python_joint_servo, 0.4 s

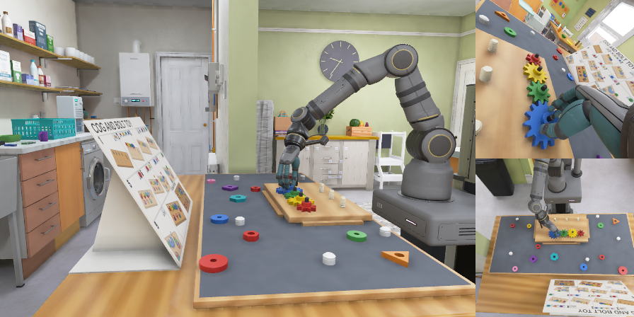R joints 8 17 -8 112 54 46 -96, 481 -8 58, -2 4 -100, 72 69 1, 24, tips 13 19 105, 18 55 106, 3 54 105. Torso joints 533. Base. Camera 721 882 265, -10 -98 -14, -100 10 1
arm.servo_j([0.146, 0.302, -0.137, 1.956, 0.945, 0.798, -1.681])
arm.gripper.move(0.024)
arm.move_thumb(0.013, 0.019, 0.105)
arm.move_index(0.018, 0.055, 0.106)
arm.move_middle(0.003, 0.054, 0.105)
torso.move(0.533)
base.move(0.000, 0.000, 0.000)

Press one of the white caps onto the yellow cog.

arm.servo_j([0.058, 0.305, -0.121, 1.828, 0.852, 0.810, -1.465])
arm.gripper.move(0.041)
arm.move_thumb(0.013, 0.012, 0.104)
arm.move_index(0.018, 0.066, 0.105)
arm.move_middle(0.003, 0.065, 0.105)
